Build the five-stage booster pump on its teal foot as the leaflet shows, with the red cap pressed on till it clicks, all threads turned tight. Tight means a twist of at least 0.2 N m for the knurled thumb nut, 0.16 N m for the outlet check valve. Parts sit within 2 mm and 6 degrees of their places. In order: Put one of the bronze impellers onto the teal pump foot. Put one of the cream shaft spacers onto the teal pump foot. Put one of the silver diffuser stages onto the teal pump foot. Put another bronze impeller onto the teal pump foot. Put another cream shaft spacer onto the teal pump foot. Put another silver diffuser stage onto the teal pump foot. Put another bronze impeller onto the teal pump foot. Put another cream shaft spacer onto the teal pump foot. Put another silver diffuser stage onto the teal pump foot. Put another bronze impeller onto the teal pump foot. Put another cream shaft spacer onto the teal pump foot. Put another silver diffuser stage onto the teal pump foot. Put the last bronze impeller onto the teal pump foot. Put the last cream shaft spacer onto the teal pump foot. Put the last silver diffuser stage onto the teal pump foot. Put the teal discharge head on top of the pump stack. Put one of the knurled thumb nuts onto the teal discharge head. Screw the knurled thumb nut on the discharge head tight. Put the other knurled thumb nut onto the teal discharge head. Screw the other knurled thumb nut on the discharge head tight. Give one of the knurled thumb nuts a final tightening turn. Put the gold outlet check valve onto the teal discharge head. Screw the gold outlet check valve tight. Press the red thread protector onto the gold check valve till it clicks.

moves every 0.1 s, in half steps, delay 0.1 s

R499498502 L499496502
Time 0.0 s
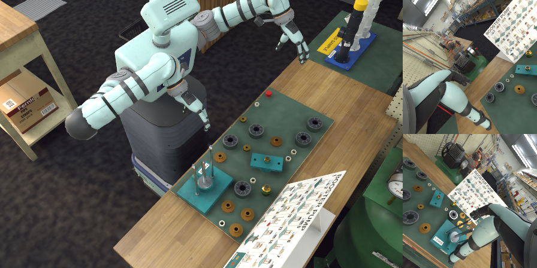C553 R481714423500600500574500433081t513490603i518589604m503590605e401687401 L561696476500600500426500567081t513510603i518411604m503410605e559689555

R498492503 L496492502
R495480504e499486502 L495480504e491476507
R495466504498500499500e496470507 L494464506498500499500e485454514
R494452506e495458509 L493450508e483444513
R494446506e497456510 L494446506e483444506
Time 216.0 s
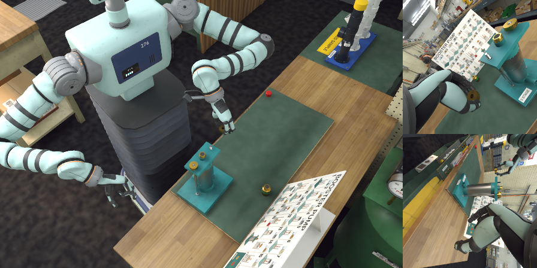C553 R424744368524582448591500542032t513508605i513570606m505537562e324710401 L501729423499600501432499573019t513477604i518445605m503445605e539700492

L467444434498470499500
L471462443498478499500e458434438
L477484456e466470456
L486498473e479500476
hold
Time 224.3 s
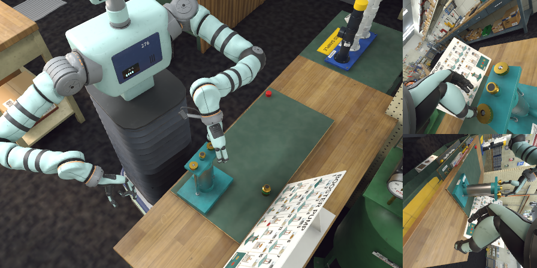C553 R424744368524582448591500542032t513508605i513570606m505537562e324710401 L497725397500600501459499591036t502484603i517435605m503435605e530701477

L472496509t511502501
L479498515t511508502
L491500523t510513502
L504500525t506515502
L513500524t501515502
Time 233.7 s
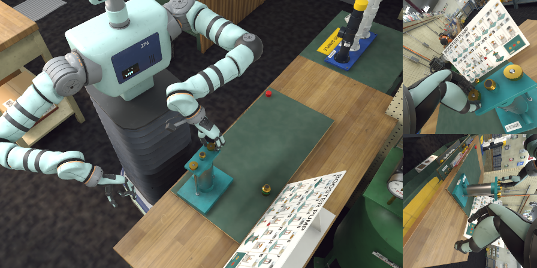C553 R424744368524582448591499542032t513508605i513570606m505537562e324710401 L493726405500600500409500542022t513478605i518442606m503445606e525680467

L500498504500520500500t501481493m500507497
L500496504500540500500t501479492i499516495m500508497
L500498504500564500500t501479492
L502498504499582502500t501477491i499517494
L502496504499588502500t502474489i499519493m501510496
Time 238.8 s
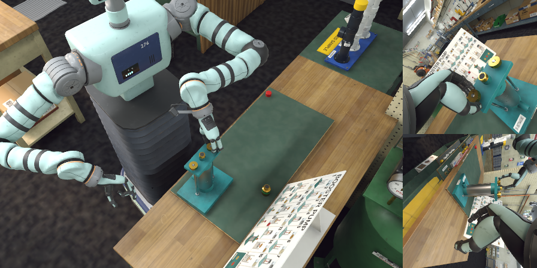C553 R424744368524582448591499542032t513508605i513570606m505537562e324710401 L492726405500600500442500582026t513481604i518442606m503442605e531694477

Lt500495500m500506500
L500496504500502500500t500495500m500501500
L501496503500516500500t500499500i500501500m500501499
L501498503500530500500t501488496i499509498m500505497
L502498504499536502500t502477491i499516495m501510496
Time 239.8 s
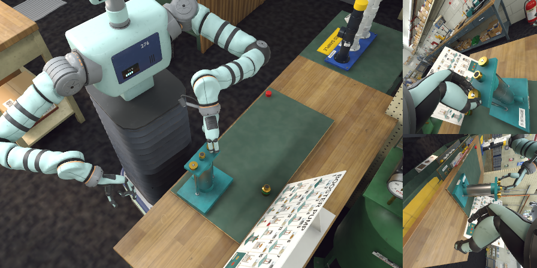C553 R424744368524582448591499542032t513508605i513570606m505537562e324710401 L493726405500600500479500598018t517475604i517443605m503446605e534700484

Lt497470485i500520492m501511495
hold
L501496503500502500500i499519493
L501496503500516500500
L501496503499530502500
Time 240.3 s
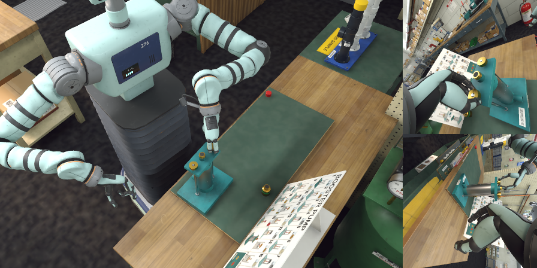C553 R424744368524582448591499542032t513508605i513570606m505537562e324710401 L493726405500600500483500598017t517475604i519444605m503446605e535701484

L501496503499536502500t497470486m501512495
L501496503500534500500
L501496503500522500500
hold
Lt496470486
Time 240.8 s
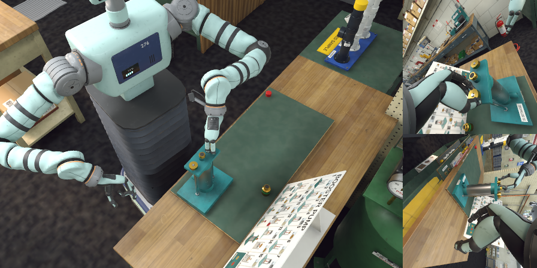C553 R424744368524582448591499542032t513508605i513570606m505537562e324710401 L493726405500600500508500600017t517475604i519444605m503446605e535703487

hold
L499496502500502500500
L501496503500516500500
L501496503500530500500t495470485i498518493e497514505
L501496503500536500500
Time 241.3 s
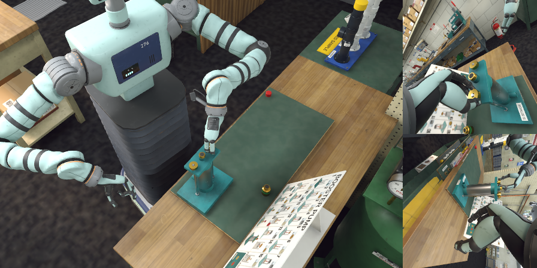C553 R424744368524582448591499542032t513508605i513570606m505537562e324710401 L493726405500600500516500599017t516475604i519444605m503446605e535704487

L501496503499536502500
L501496503499522502500
hold
hold
L501496503500518500500
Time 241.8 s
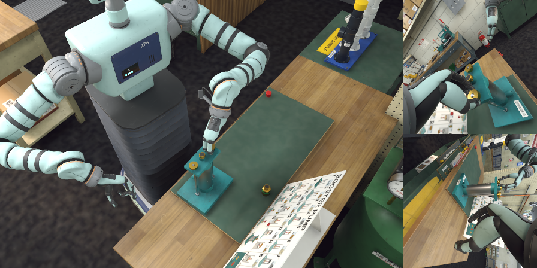C553 R424744368524582448591499542032t513508605i513570606m505537562e324710401 L493726405500600500535500594017t515475604i518444605m503446605e535706488

L501496503500536500500
L501496503500540500500
L501496503500540500500
L501496503500540500500
L501496503500538500500
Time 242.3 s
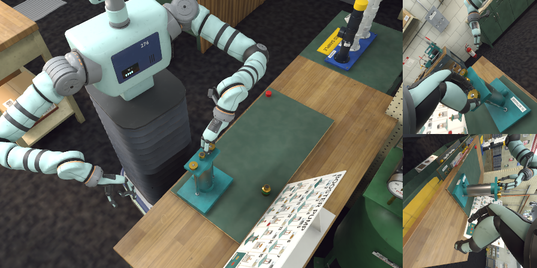C553 R424744368524582448591499542032t513508605i513570606m505537562e324710401 L493726405500600500562500578017t515475604i518444605m503446605e534706486

L499496502500524500500t495470486m501513494
L501496503500510500500
hold
hold
L501496503500518500500
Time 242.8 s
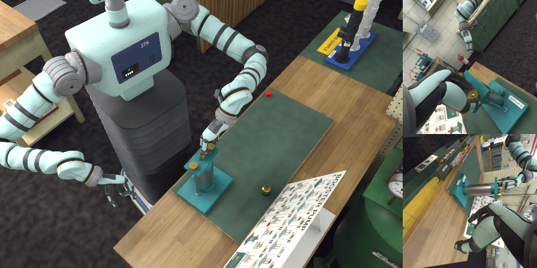C553 R424744368524582448591499542032t513508605i513570606m505537562e324710401 L493726405500600500573500569017t515475604i517444605m503446605e533706484

L501496503500534500500
L499496502500540500500
L499496502500542500500t494470485
L499496502500542500500
L499496502499538497500
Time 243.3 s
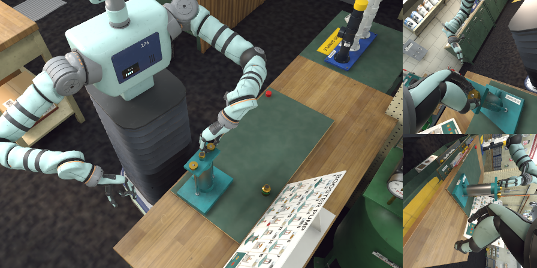C553 R424744368524582448591500542032t513508605i513570606m505537562e324710401 L493726405499600500590501543017t514475604i517444605m503446605e531705480

L499494502499524497500
L499496502500510500500
hold
hold
L501496498t498477491i500514496m501510496
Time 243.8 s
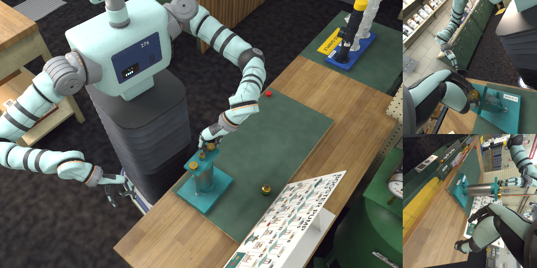C553 R424744368524582448591499542032t513508605i513570606m505537562e324710401 L493726405499600500595501530017t514475604i517444605m504446605e529703477

L505496496t497492498i500505499m500504499
L505496496t499500500i500499500m500499500
L504496498500498500500t498501500m500499500
L503496499500482500500t497502500i499499500m500498500e503510507
L502496501501464498500i499499500m500497500
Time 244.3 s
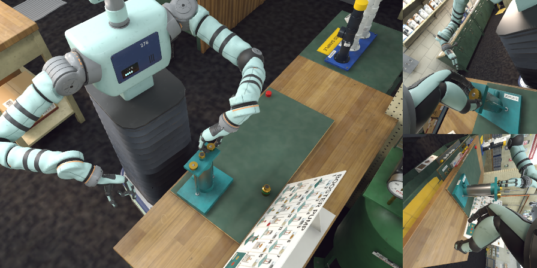C553 R424744368524582448591499542032t513508605i513570606m505537562e324710401 L493726404499600500595501532022t515478604i518441605m504445606e529703477

L503498502501440498500t499506500i499495500m499493500
L502500501500422500500t499508500i500492500m499489500
L501500498500416500500i500491500m499489499e520508537
L498500499500414500500t499503500i501496500m498489500
L496498502500414500500i500499500m499495500
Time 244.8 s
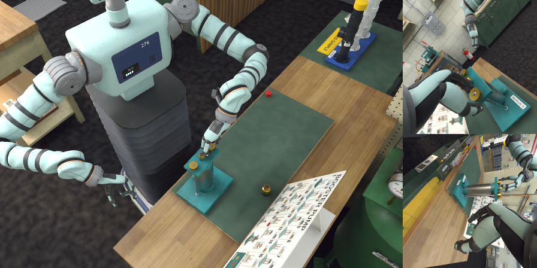C553 R424744368524582448591500542032t513508605i513570606m505537562e324710401 L494726404500600501558499581037t513485604i517435605m504434605e533706485

L495498504500418500500i500498500m500502500e507486504
L498496503500434500500i501500500
L501496503498452499500i500502500m500504500
L501496503498474499500m500502500
hold
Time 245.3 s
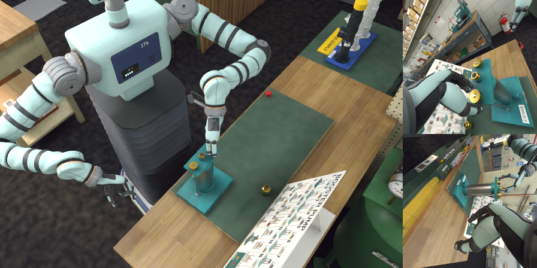C553 R424744368524582448591499542032t513508605i513570606m505537562e324710401 L493726404500600500501500600038t513485604i518435605m503435605e535702486

hold
hold
hold
L498498508t500495500i500505500m500505500
L497498510
L498496508i500505500m500505500
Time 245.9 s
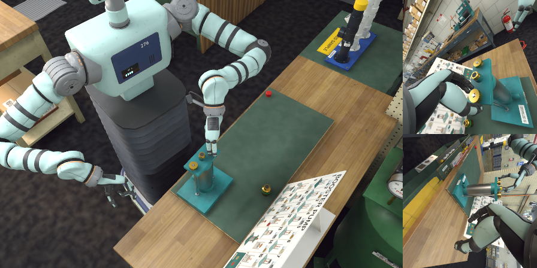C553 R424744368524582448591499542032t513508605i513570606m505537562e324710401 L493726404500600500500500600035t513484604i518437605m503437605e535702486

Lt500496500i500505500m500505500
Lt500496500i500505500m500505500
Lt500496500i500501500m500505500
Lt500496500i500499500m500505500
Lt500496500m500503500
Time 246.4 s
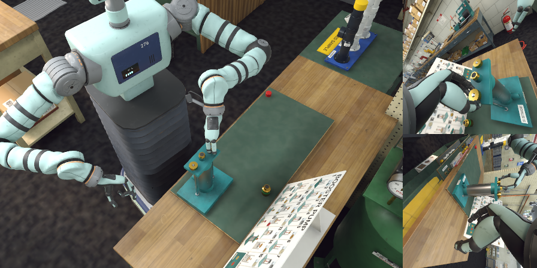C553 R424744367524582448591499542032t513508605i513570606m505537562e324710401 L493726405500600500500500600022t513478605i518442606m503445605e536701486

Lt500496499i500506499m500502499
L500498504499502502500t501485495i500513496m500505497
L501498503499514502500t502475490i499519494m501510496
L501496503500530500500t503469485i499523491m501512495
L500496504500546500500t502476490i499518494m501508497
L498496503500560500500t501477491
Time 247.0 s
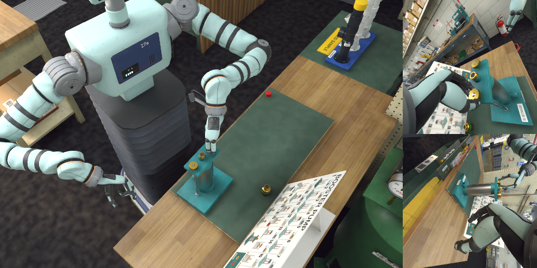C553 R424744368524582448591499542032t513508605i513570606m505537562e324710401 L493726405500600500511500599017t514475604i517443605m503447605e536702487

L496496502500568500500t499475489i500521493e491516495
L495496504499566502500t497472487i501523491m500508496
L492496505499554502500t494471485i501525490
L491494507500540500500t491472486
L492494505500524500500t490473487
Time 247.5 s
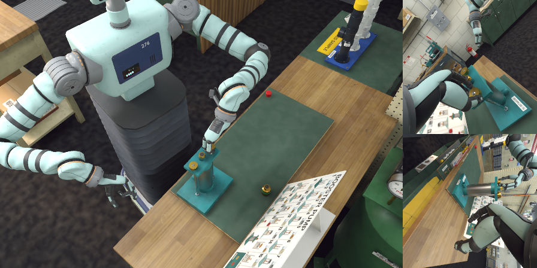C553 R424744367524582448591500542032t513508605i513570606m505537562e324710401 L494727404499600500561500579013t523472603i519442606m502451604e534705486

hold
Lt487473487m502505497
hold
L491494507500506500500
L491494507500518500500t485473486
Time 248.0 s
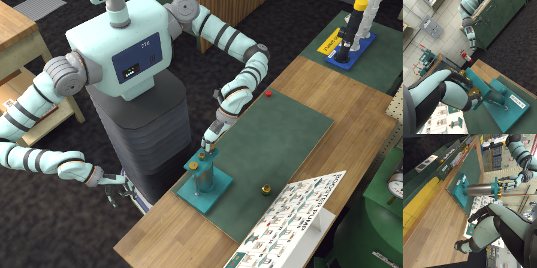C553 R424744368524582448591500542032t513508605i513570606m505537562e324710401 L494727404500600500568500573012t524472603i520442606m502452604e534705485

L492494505500532500500
L494494506500538500500
L494494506500538500500t485473486m503507496
L492494505500526500500
hold
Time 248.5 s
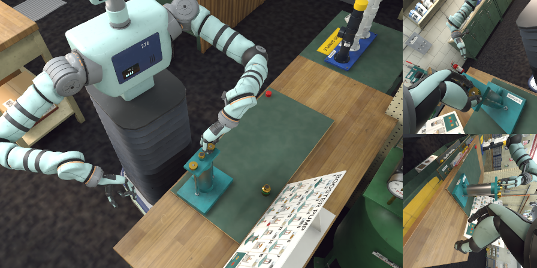C553 R424744367524582448591499542032t513508605i513570606m505537562e324710401 L494727404500600500585500553013t521472603i521442606m502450604e532704482

hold
hold
L493494508502520501500
L493494508502534501500
L494494506500540500500
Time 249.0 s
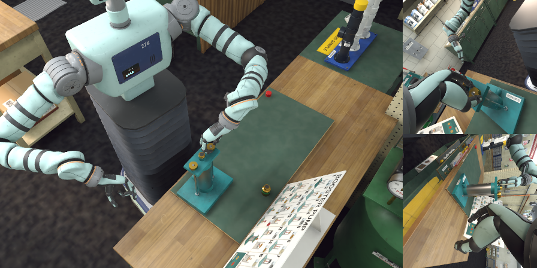C553 R424744367524582448591500542032t513508605i513570606m505537562e324710401 L494727404500600500589500545014t521472603i521442606m503450604e531704481

L493494508500538500500
L495494509500526500500
hold
hold
Lt509470485i496526490m500509496
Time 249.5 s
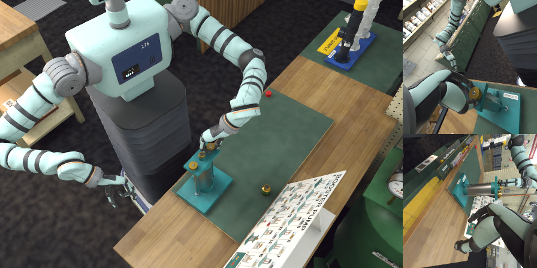C553 R424744367524582448591499542032t513508605i513570606m505537562e324710401 L494727404500600500596500526013t509472603i521442606m503451604e529702476

Lt511488495i497518494m500505498
L502492513t504502502i499504499m500501499
L503496507t499509503i501496500m500500499
L503498507t500510503i501494500m500498499
L503496507t500511504m500498500
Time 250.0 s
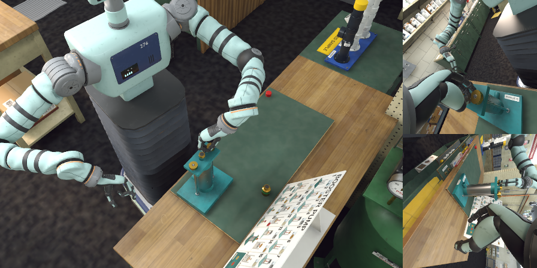C553 R423744368524582448591499542032t513508605i513570606m505537562e324710401 L492726404499600500597501525000t502458597i520446605m504451604e528702476

L501482505t500510504i501495501m500498500
L499468502t502515504i500494500m500493500
L484470484t507521504i499491500m500487501
L464482462t508516503i498494500
L449490444t507510502i498498500
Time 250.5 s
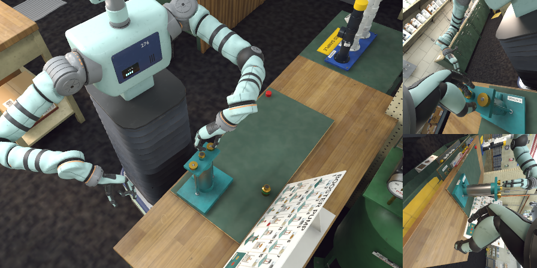C553 R424744368524582448591500542032t513508605i513570606m505537562e324710401 L490721401500600500597500525028t506479602i520436605m504441604e528698473

L445496437t505504501i498501500
L453498446
L465496465498496499500t502501501
L483496485497480501500
L497496498497458501500
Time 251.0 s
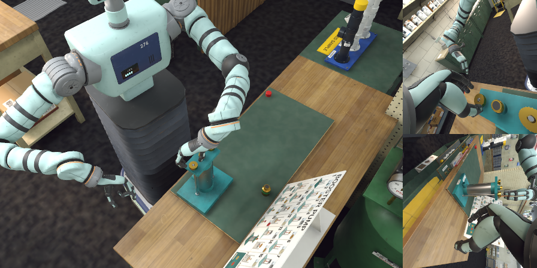C553 R423744367524582448591499542032t513508605i513570606m505537562e324710401 L478721387500600501596500527037t512486604i518435605m504436605e514694460

L502498504498432499500
L501498505501414498500e540514538
L500496504500406500500
L498496503500406500500
L498496503500406500500
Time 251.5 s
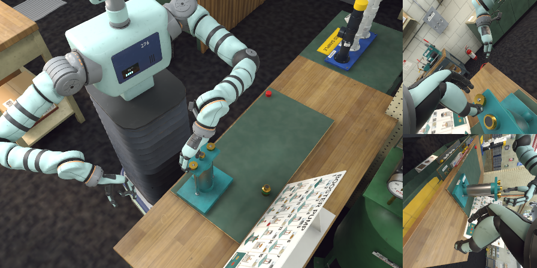C553 R424744368524582448591499542032t513508605i513570606m505537562e324710401 L478721387500600501553499584037t512486605i518436605m504436605e523696468

L500498504500404500500e500472496
L500498504497404501500
L498496503498404499500
L498496503500404500500
L499496502500404500500
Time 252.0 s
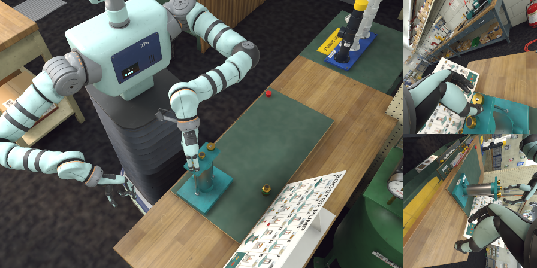C553 R424744368524582448591499542032t513508605i513570606m505537562e324710401 L478721388499600500467500594037t512486605i518436605m504436605e522686466

L499496502501404498500
L501496503503406499500
L500494504501422498500
L500496504501444498500
L500508504501470498500
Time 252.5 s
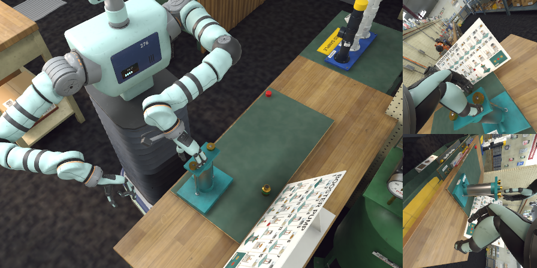C553 R424744367524582448591499542032t513508605i513570606m505537562e324710401 L477721387499600500411500546037t512486605i518436605m504436605e507671455

L500520504
L500524504
L501522503
L501512503
hold
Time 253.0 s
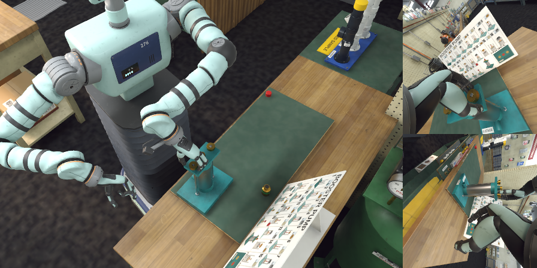C553 R424744368524582448591499542032t513508605i513570606m505537562e324710401 L478727387500600500406500534037t512486605i518436605m504436605e503672453

hold
hold
hold
L504496505t500495500i500505500m500504500
L508494507
Lt500495500i500505500m500504500
